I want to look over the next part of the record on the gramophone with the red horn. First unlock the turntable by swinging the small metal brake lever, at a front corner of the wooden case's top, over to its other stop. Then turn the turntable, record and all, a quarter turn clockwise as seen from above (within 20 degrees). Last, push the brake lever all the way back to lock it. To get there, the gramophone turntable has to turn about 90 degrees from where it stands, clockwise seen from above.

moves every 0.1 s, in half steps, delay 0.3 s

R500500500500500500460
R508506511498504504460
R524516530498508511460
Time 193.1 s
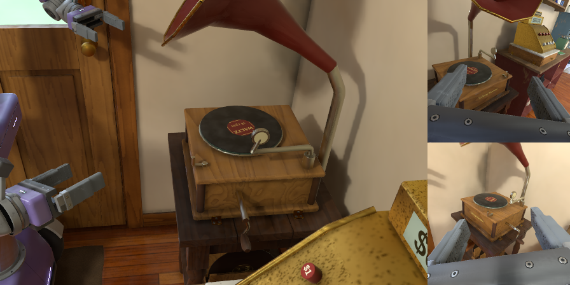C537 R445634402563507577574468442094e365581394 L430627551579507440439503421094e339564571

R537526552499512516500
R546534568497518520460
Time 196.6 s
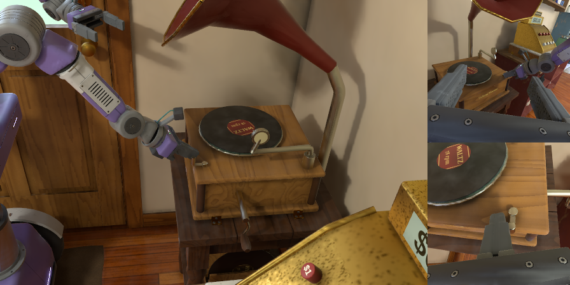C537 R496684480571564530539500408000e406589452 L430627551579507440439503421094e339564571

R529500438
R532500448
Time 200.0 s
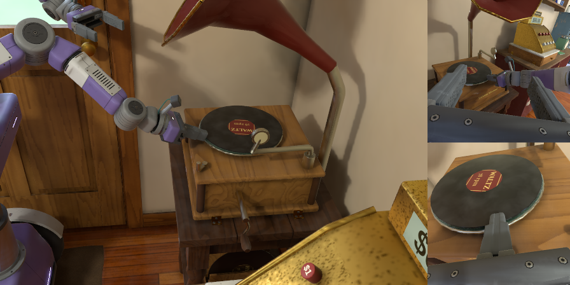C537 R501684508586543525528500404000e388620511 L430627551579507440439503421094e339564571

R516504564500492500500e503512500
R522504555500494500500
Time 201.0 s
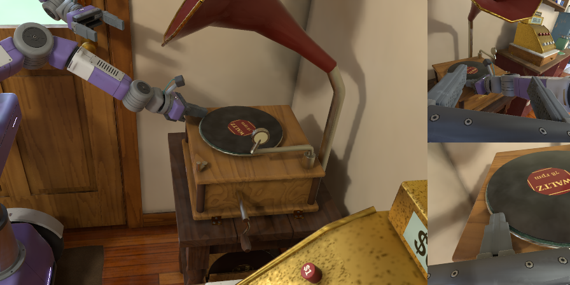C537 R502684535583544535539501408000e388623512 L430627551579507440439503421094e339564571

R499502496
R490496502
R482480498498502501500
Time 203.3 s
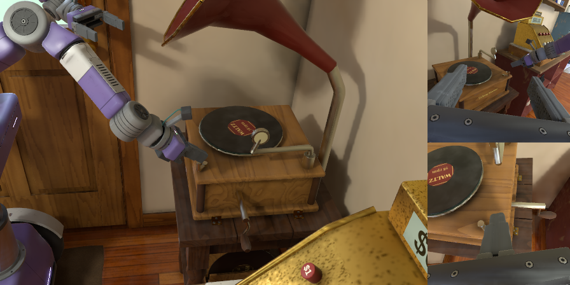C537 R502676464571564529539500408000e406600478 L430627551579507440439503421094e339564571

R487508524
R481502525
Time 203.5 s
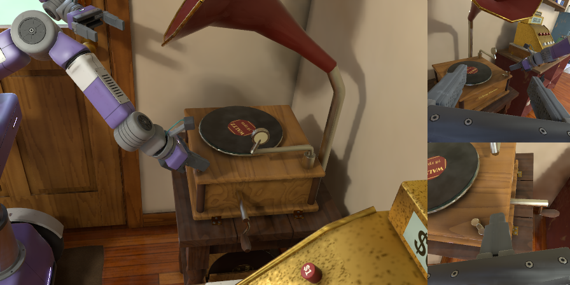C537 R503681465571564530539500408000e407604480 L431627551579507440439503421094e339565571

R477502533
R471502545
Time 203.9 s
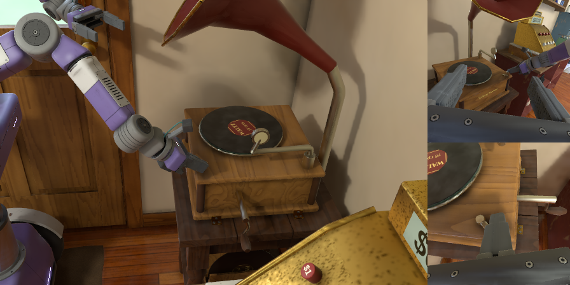C537 R502683468572564528537499407000e405603483 L431627550579507440439503421094e339565571

R483502559e486498522
R489502557e489502520
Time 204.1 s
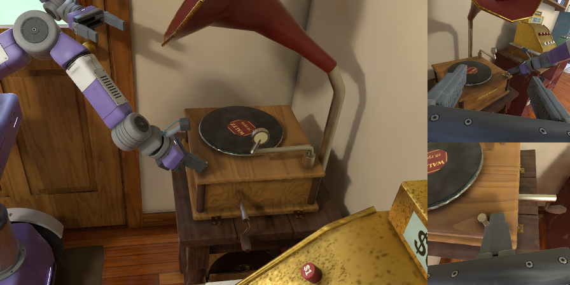C537 R499683470572564526536498407000e403602485 L431627550579507440439503421094e339565571

R492502555
R494502551
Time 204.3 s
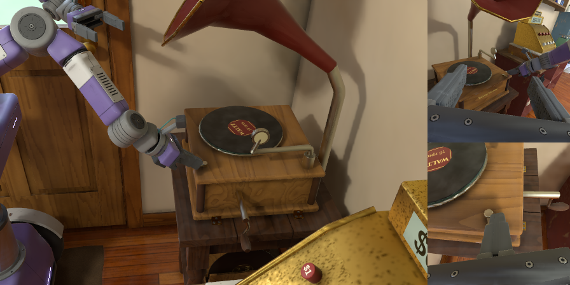C537 R498683471572564526535498406000e402601486 L430627550579507440439503421094e339565571

R494502553
hold
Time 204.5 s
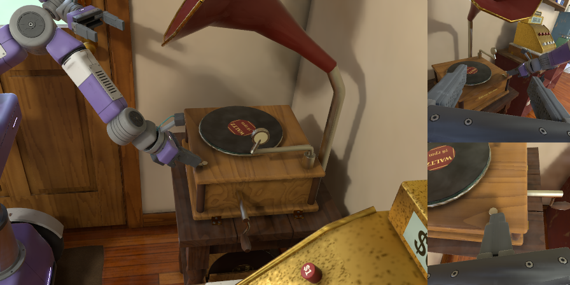C537 R497683473572564525535497406000e401602488 L430627550579507440439503421094e339564571

hold
R496502540
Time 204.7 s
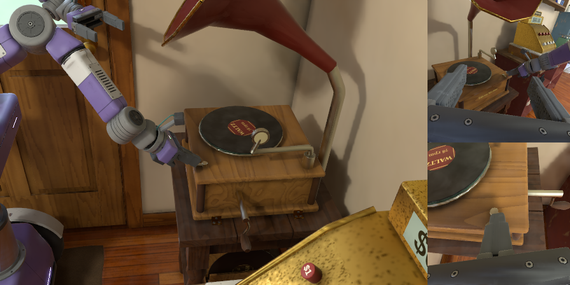C537 R497683473573564525534497406000e401601488 L430627550579507440439503421094e339564571

R498502526
R500500510
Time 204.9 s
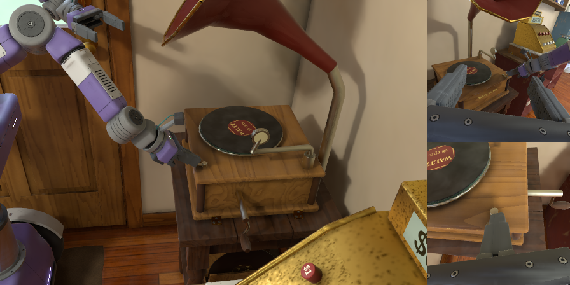C537 R497683473573564524534497406000e401601489 L430627550579507440439503421094e339564571

R498496494
R486486488
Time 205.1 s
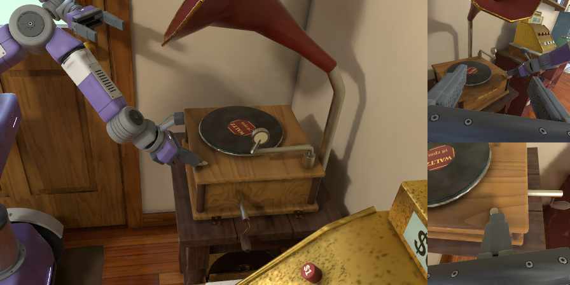C537 R497683473572564525535497406000e401601488 L430627550579507440439503421094e339564571

R470470482503498500540e485472496
R453456479501500502540e471456501
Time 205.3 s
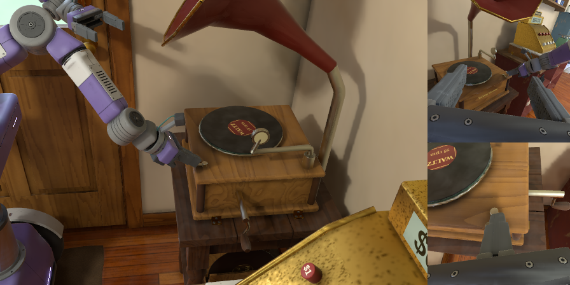C537 R497683473572564527537498407000e402601486 L430627551579507440439503421094e339564571

R444450476500500500540e463444497
R442446477500498500540e461442493
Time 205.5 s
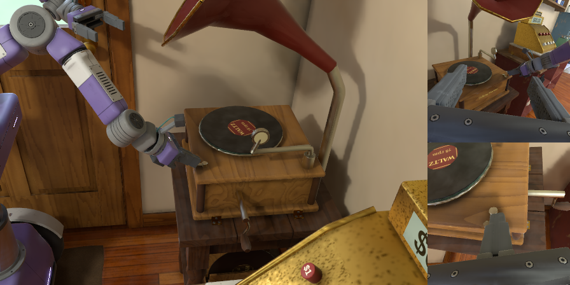C537 R496682472571564529538499408000e402600485 L431627551579507440439503421094e339564571

R445450478500500500540
R456460482500500500540
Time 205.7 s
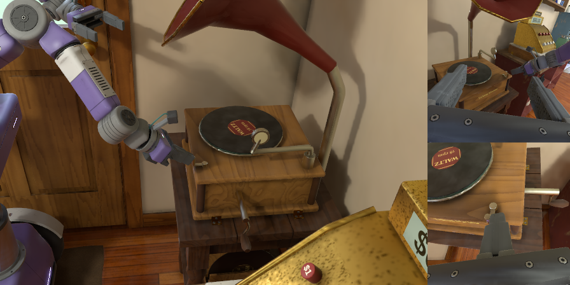C537 R489676469571564529538500408011e397592485 L430627551579507440439503421094e339565571

R468472486500500500540
R484486492501500502532
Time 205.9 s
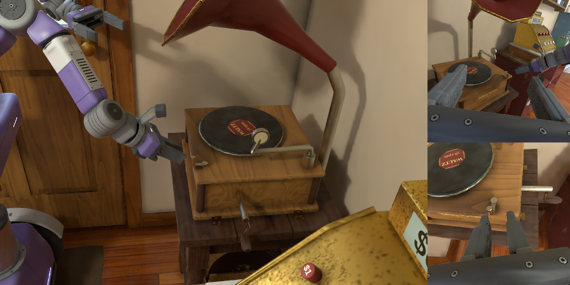C537 R485672467571564530539500408033e395589484 L430627551579507440439503421094e339564571

hold
hold
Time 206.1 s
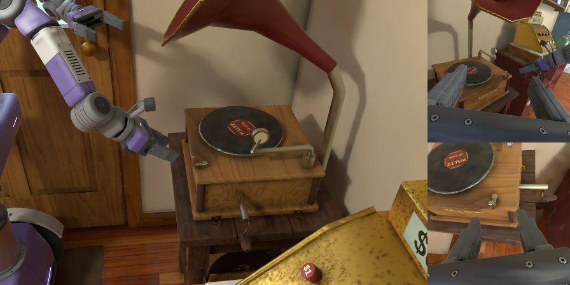C537 R479666464571564529538500408069e389582483 L430627551579507440439503421094e339564571

hold
hold
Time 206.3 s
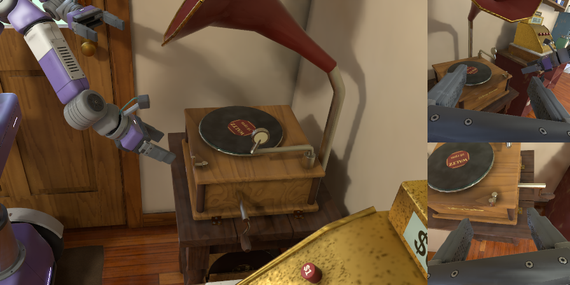C537 R477665464571564530538500408094e389581482 L430627551579507440439503421094e339564571

hold
hold
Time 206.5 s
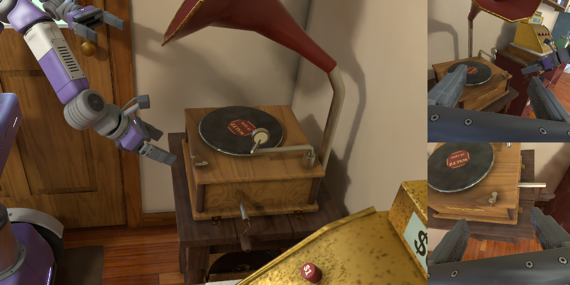C537 R477665464571564530538501408094e389581482 L430627551579507440439503421094e339564571

hold
hold
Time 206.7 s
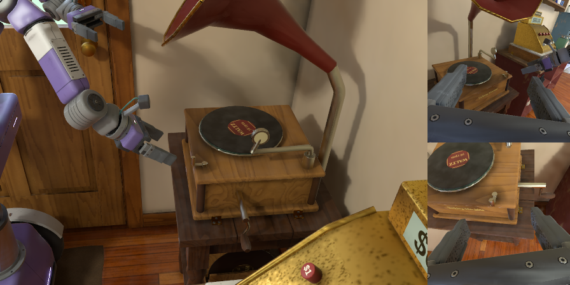C537 R477665464571564530538501408094e389581482 L430627551579507440439503421094e339564571

hold
hold
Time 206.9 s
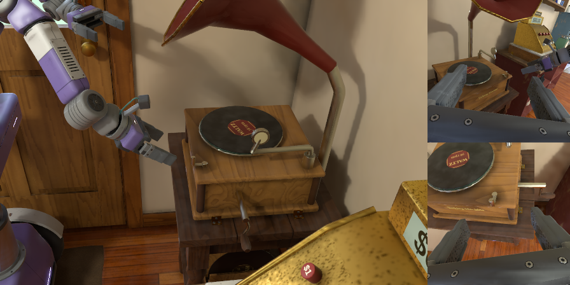C537 R477665464571564530538501408094e389581482 L430627551579507440439503421094e339564571

hold
hold
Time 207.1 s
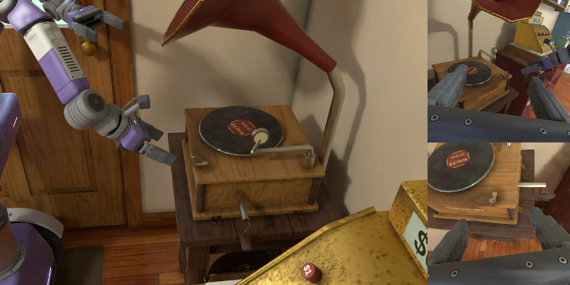C537 R477665464571564530538501408094e389581482 L430627551579507440439503421094e339564571

done
